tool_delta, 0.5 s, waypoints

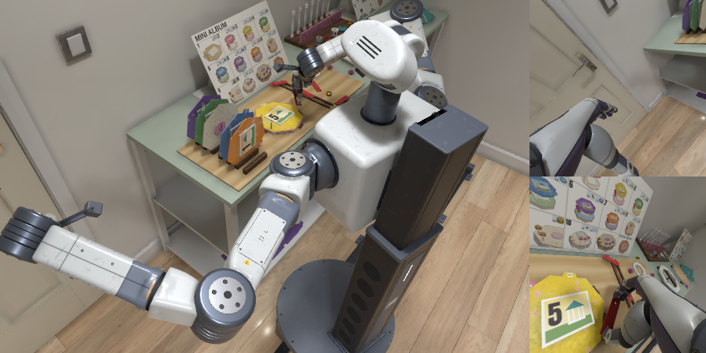R 133 833 1211, 1 100 0, -6 0 100, 57, tips 14 9 124, 24 80 126, 7 83 125, -10 42 57, -22 42 51. L -410 702 447, 0 100 0, 58 0 -81, 96, tips 15 12 123, 21 -106 124, 4 -106 125, -13 -107 122, -28 -104 102. Base. Camera 925, 1 72 69, 100 -1 0

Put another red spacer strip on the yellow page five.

R591435494500501429485t502515499i499493499m500493499r500500500l501499501 L500500500 B500500500
